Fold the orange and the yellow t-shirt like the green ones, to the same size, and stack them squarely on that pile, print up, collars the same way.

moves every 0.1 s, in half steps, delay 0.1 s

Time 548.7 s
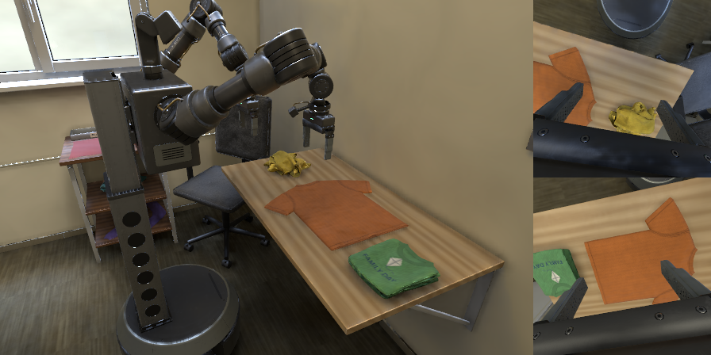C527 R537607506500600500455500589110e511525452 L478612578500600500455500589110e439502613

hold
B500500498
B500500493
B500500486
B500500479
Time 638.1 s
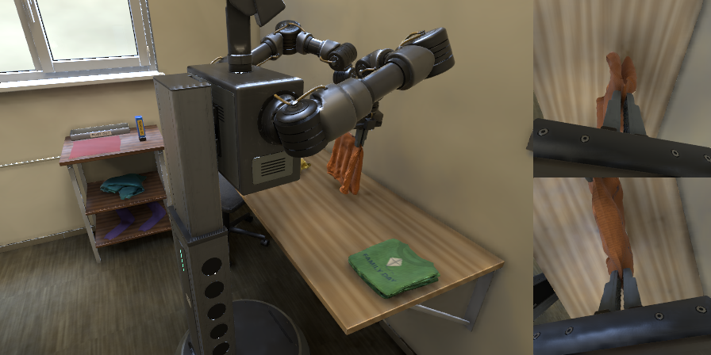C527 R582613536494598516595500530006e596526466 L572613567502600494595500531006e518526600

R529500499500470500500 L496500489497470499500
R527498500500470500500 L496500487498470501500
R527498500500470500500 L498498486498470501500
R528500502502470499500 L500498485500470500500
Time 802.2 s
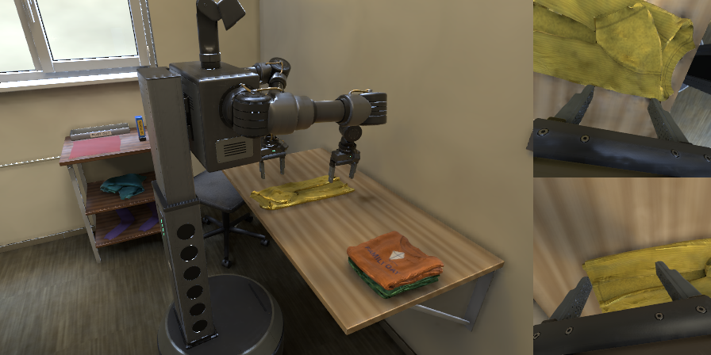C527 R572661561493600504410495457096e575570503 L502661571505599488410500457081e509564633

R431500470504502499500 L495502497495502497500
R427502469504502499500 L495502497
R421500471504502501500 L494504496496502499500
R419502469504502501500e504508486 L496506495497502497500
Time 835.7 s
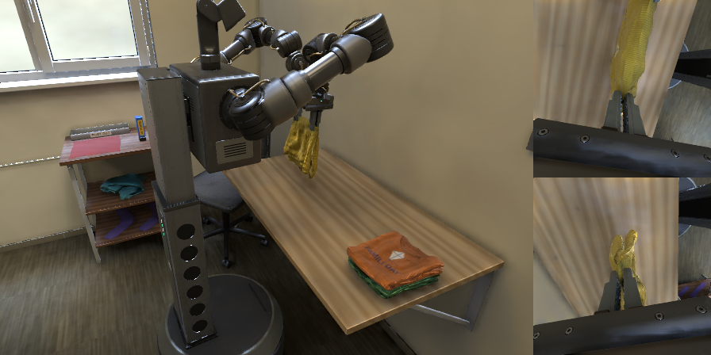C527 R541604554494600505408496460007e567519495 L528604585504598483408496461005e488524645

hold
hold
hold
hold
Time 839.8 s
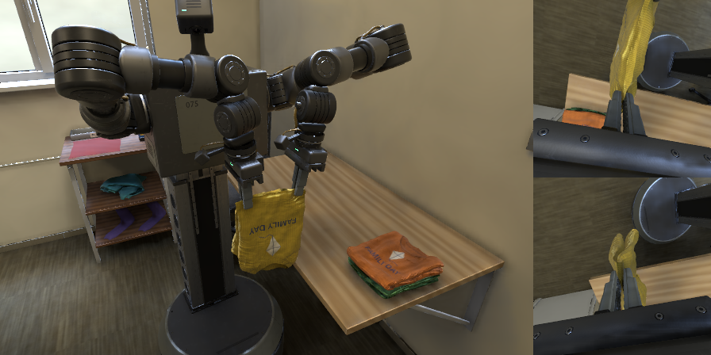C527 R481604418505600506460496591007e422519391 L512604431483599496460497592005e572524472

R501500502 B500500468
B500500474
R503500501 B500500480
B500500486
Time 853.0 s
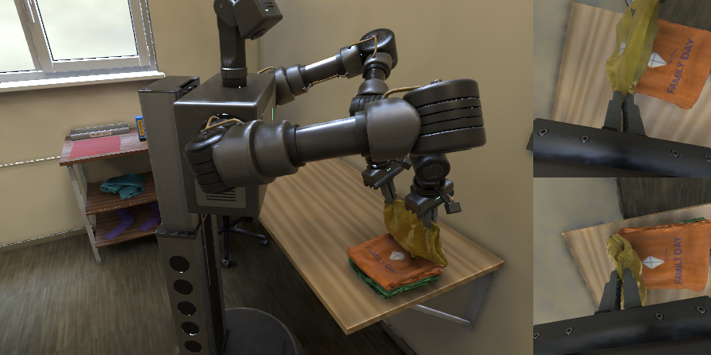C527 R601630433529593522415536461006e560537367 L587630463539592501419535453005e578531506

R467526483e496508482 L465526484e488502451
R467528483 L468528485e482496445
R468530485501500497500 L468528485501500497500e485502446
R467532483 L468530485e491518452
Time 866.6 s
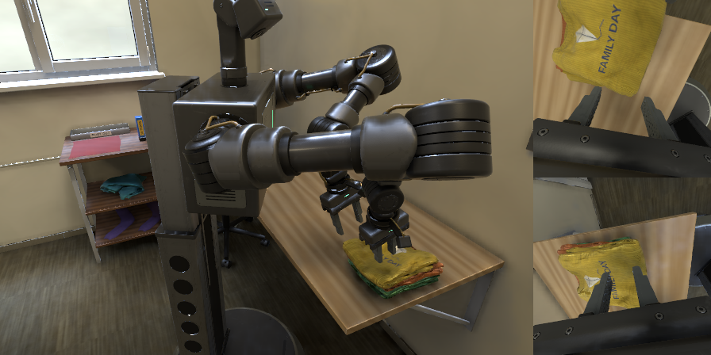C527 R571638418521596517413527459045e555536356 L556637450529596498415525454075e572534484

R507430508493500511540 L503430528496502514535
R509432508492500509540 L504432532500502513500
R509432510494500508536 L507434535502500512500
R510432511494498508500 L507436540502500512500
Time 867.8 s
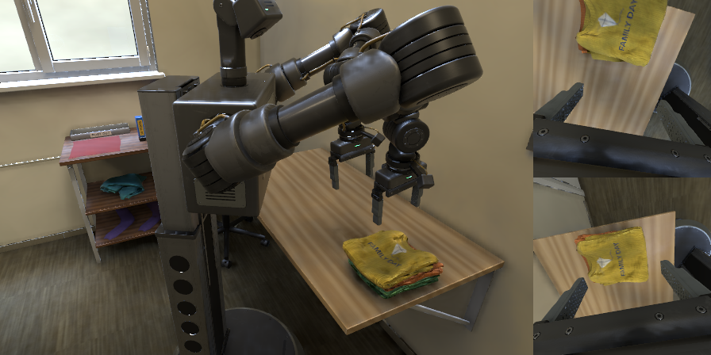C527 R575612422511599509411514456110e549515364 L558612464513599497411510456110e573516516

hold
R497510497502500499460 L498508492499500498460
R494522494502500499460 L496520480499500496460e499506471
R490538489504500499460 L493534466498500494460
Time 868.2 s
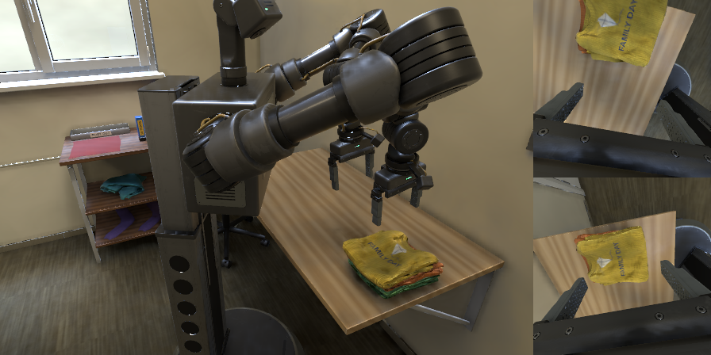C527 R574614422511599510411514456106e549516363 L558614463514599497411511455104e573517513

R487550485503500497460 L493544458498498494460
R486562483503500497460 L490556455498498492460
R487566485506502498460 L490562457498500492460
R488568489506502498466e517554480 L492564463496500493500
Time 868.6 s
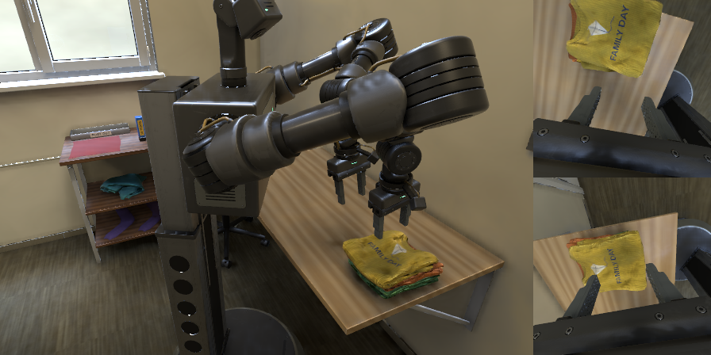C527 R572626419513598513411517457070e552526359 L556625454519598495412515455047e574525499

R491568492503500497500e517550488 L494566468496500493500
R492568494501500497500e519554494 L494570475498500492500
R492568496501500497500e518554496 L496570480498500494500
R494566496 L497568484498498494500
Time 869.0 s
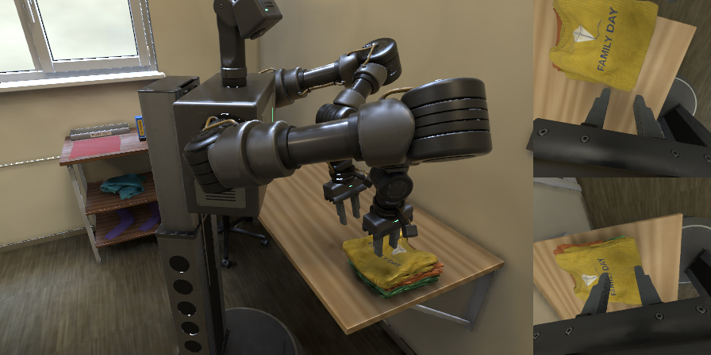C527 R570640418515598515411520458036e556537357 L555639448523597494413518454036e574537488

R496562495501500497500 L496566487
R497546499 L498552492501500496500
R497532499 L499536496
R498516501 L499518498
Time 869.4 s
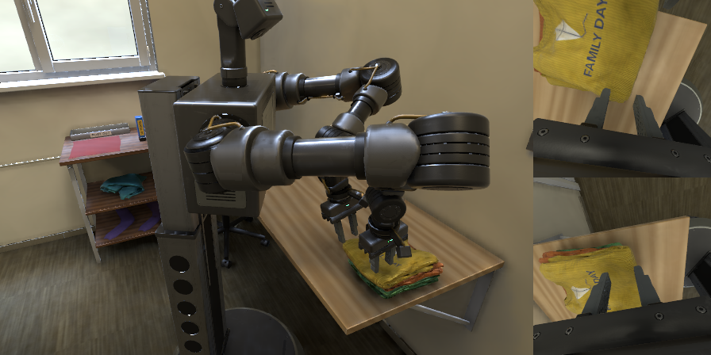C527 R570649417516598515412521458036e558544357 L555649446526596494414520454036e574546483

hold
R500500500
hold
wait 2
R500506500 L501504502
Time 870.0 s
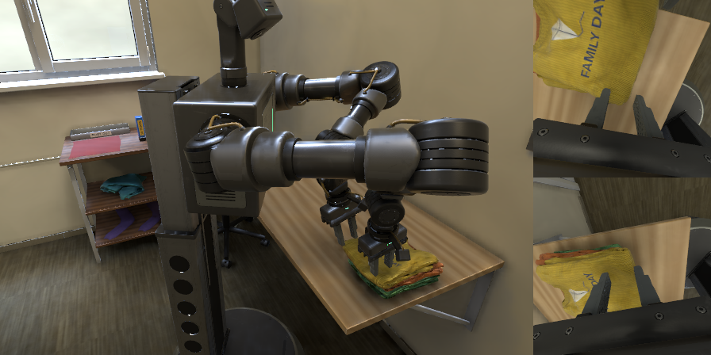C527 R569651417516598515412521458036e558547357 L555651446526596494414521454036e574548482

R500512500 L501512502
R500520500 L501520502
R500526500 L500524500
R500528500 L500526500
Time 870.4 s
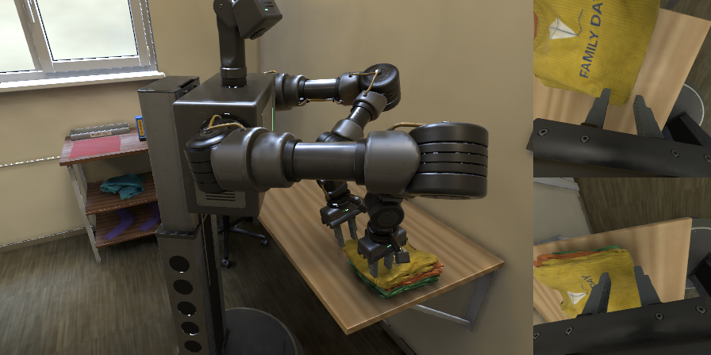C527 R569653417516598515412521458036e559549357 L555653447526596494414521454036e574550481

R498528501 L500524500
R498528501 L501524502
R500528500 L501524502e498514494
R500522500e499534492 L501522502e498516494
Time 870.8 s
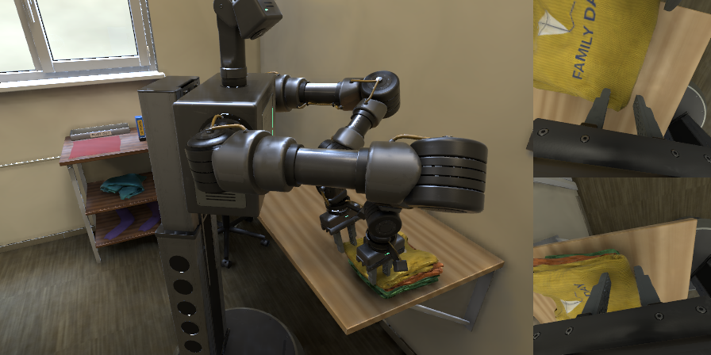C527 R569660417516598515412521458036e560555357 L555658447526596494414521454036e575555481

R500516500e496530487 L500516500e499510496
R500510500 L500508500e499506498
Le500502500
hold
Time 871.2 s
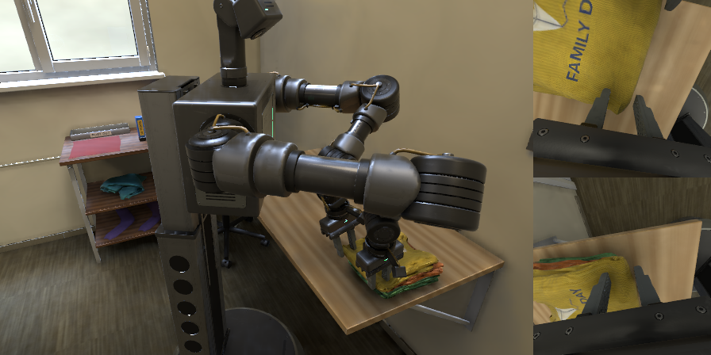C527 R569663417516598515412521458036e559559356 L555661447526596494414521454036e574557480

hold
hold
R499500498500500500464 L500500500500500500464
hold
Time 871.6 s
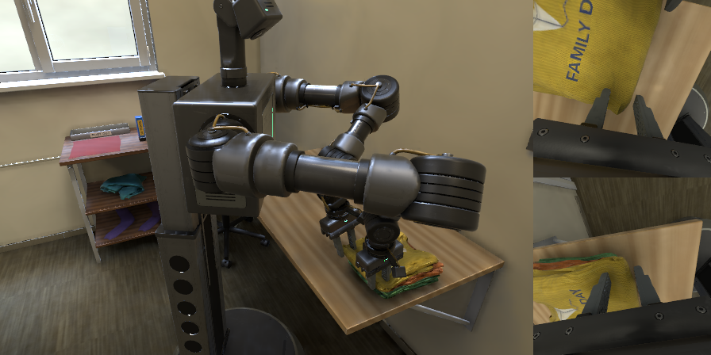C527 R569663417516598515412521458036e559560356 L555661447526596494414521454036e575557480

L500500500
hold
hold
hold
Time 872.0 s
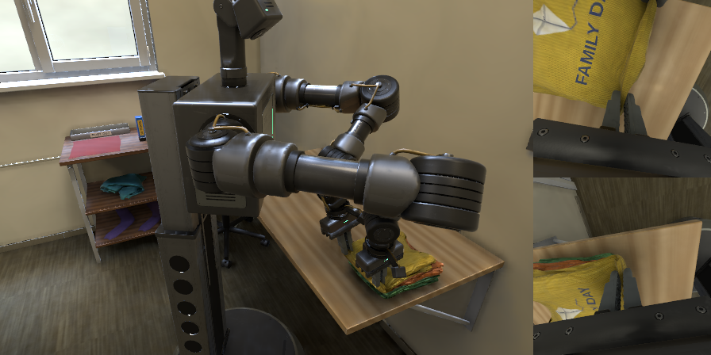C527 R569663417516598515412521458006e559559355 L555661447526596494414521454006e575557480

hold
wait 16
R501492502 L500492500
R503482501501500497500 L503484501501500497500
R506470504503500495500 L505472503503498495500
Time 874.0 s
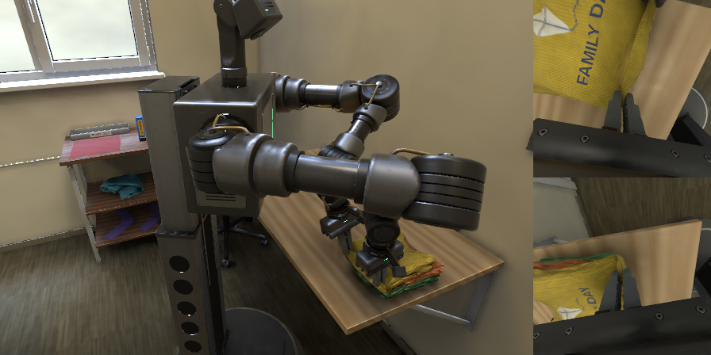C527 R570661417516597516412521458006e559558355 L556660447527596494414521454005e574555480

R508462506503500495500 L506466504503498495500
R513458506 L510462505503500495500
R515460508501500497500 L515464508
R520462510501500497500 L520464508501500497500
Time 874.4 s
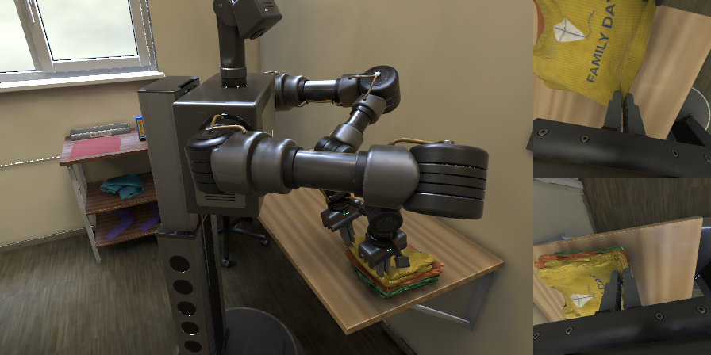C527 R572653418519597517412525458006e558553355 L557653448529595496415524454005e574549481

R525464511501500497500 L523466512501498497500
R529466512501502497500 L527468512501498496500
R530468514501502497500 L530470514
R525474513501500497500 L525478511501500497500
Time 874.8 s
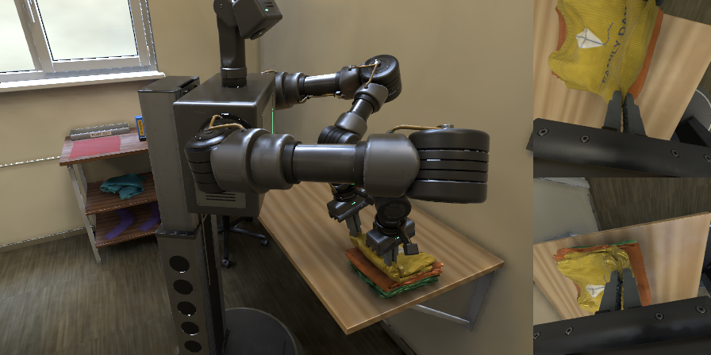C527 R577646421521596518413527459006e558548356 L563646450531595496416526453005e575543486

R518484511 L518486509
R510492505 L510492505
hold
hold
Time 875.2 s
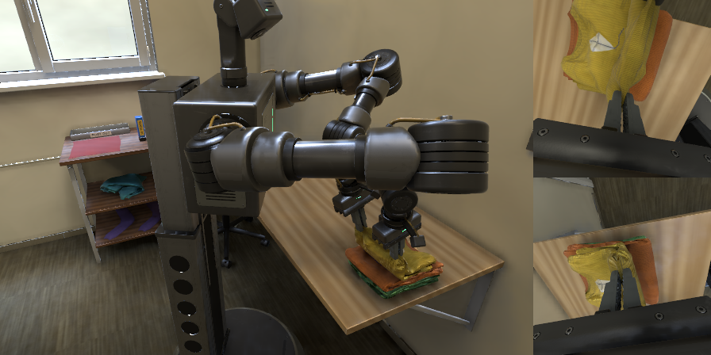C527 R580644422521596518413527459006e558546357 L565644451532595497416527453005e576541488

hold
hold
hold
hold
hold
hold
hold
hold
hold
hold
hold
hold
L500500500
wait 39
R505494503 L503494503
R508488504 L508488504
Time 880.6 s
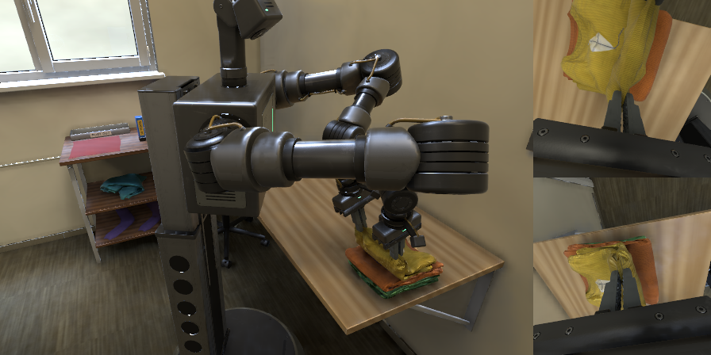C527 R580644422521596518413527459006e558546357 L565644451532595497416527453005e576541488

R513480508e501480508 L514480506
R518474509e500474515 L518474509
R523466512499500503500 L523466514501500502500
R528462514 L528462514
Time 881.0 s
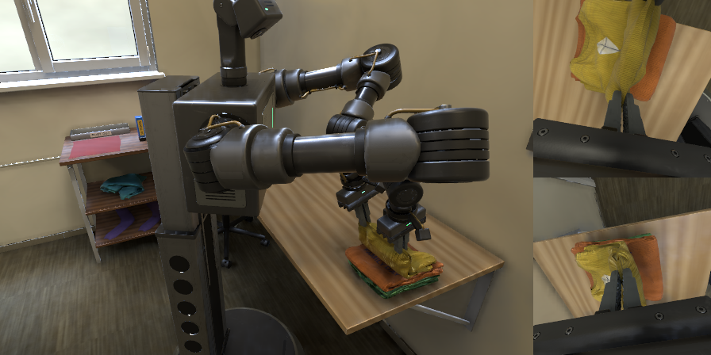C527 R584639424521596518413526459006e558541359 L569639453531595497416526453005e576536493

R533456517 L533456517499500503500
R535454516499500503500 L535452518
R537450517 L535452518499502503500
R538450519499500503500 L537450517
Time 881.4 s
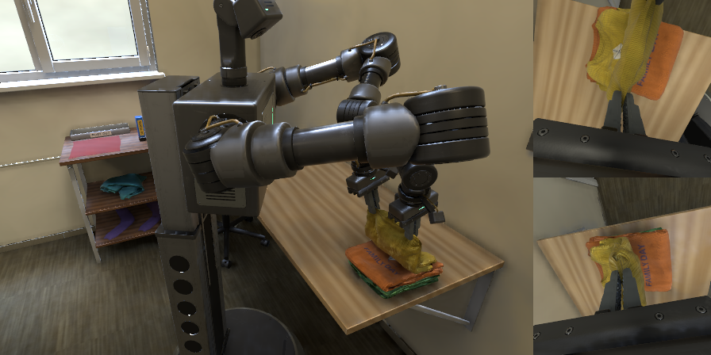C527 R590631427519597517412525459006e558537362 L575631456530595496415525453005e577531502

R540450519 L538450519499500503500
R538450519499500503500 L540450519e494464552
R538450519499500503500 L538450519499500503500e491466549
R538450519497500503500 L538450519e490468547
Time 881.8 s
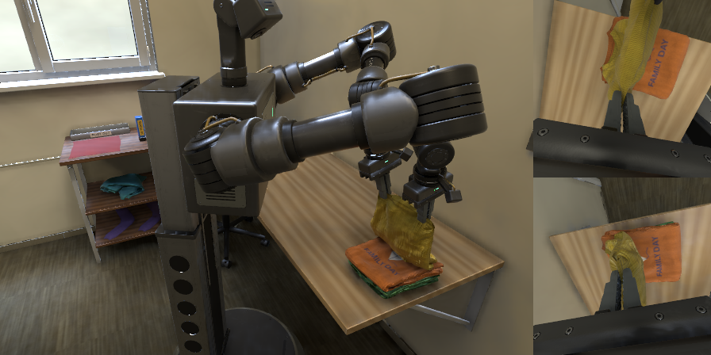C527 R598619431517597517412523459006e558530369 L584619460528596495414523453005e576523515

R540452519 L540452519499500503500e492474547
R540456519499500503500 L540458519
R540464519 L542462518499502503500
R540468519 L542468518
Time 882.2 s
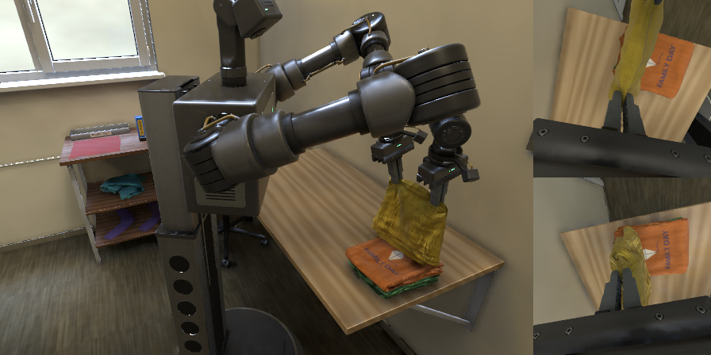C527 R606611435516598515412521458006e558526375 L591611464526596494414521453005e575519522

R543472522498500501500 L543472522
R545472521 L545474523500500500500
R545476523 L545476523498500501500
R545480521501500502500 L545480523
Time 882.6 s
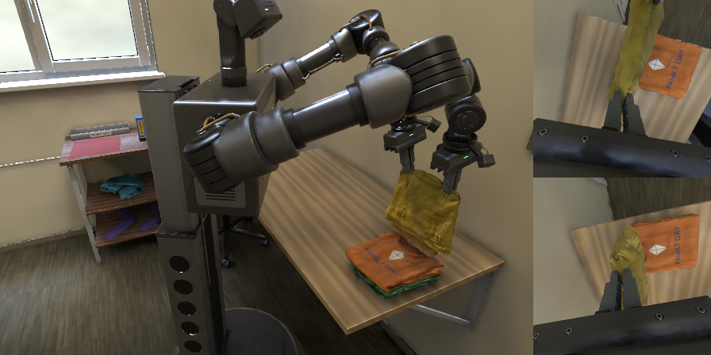C527 R616605440515598515411520458006e560524387 L601605469525597493413519454005e574517530

R545488521 L543488522
R544494519500500500500 L542494520
R542500520 L542500518
R540504519 L540504519
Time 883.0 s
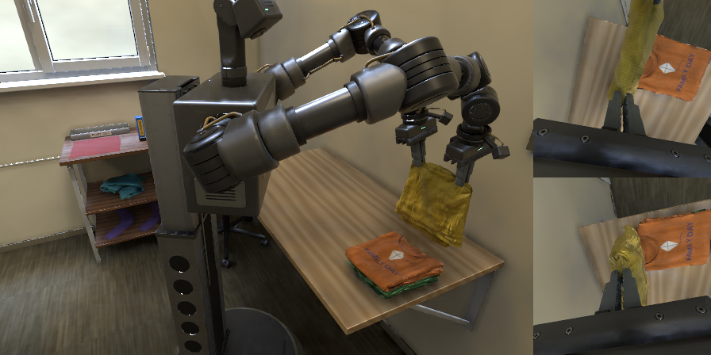C527 R623603443514598515411519458006e561526397 L609603473525597493413519454005e574518533

R535508518499500498500 L537506517
R532508515 L533508517
R527510512 L525508513501500497500
R522510510501502497500 L520510510
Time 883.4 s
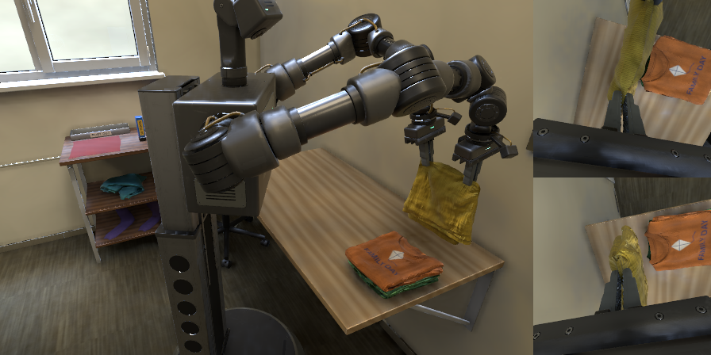C527 R631605447515598515412520458006e562531408 L616605476525597493413519454005e575520535

R515508508 L515510508
R510506505 L510508505
L505502503
hold
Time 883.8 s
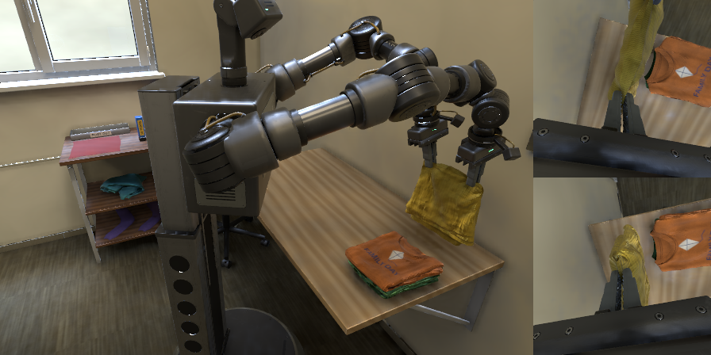C527 R634606448516598515411521458006e562535413 L619607478526596494414520454005e576522535

R500500500 L500498500
hold
hold
hold
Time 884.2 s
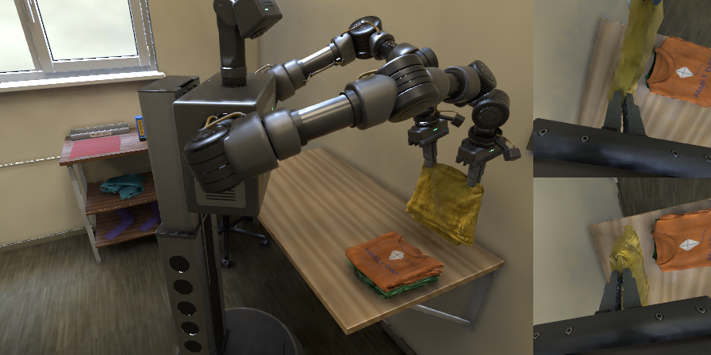C527 R634607448516598515411521459006e562535413 L619606478526596494414520454005e576522535

hold
hold
hold
hold
hold
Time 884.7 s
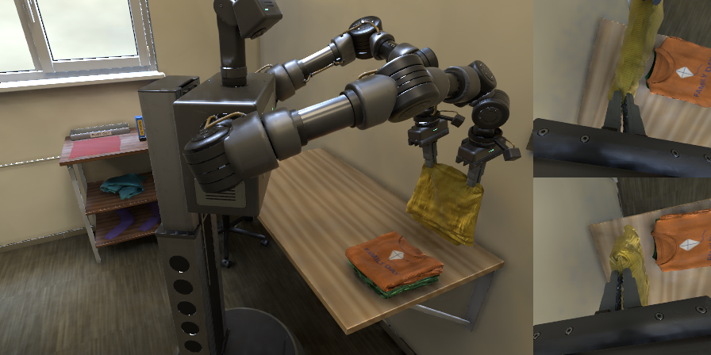C527 R634607449516598515411521459006e562535413 L619606478526596494414520454005e576522535

hold
R500504500 L500506500
R500512500499500498500 L500512500501498497500
R497522499501500497500 L497522499e501502491
R497528497503500497500 L497526499503500495500e503506491
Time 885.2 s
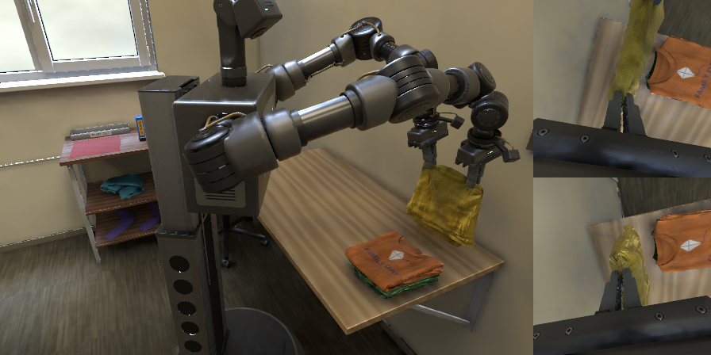C527 R634609449517597515412522458006e563536412 L619609478527596494414521453005e576523535

R496532495503500495500 L497530497503500495500
R495532497503500495500 L494534496503500495500
R491532497503500495500 L488534495503498495500
R483530493503500495500 L483530493502498493500
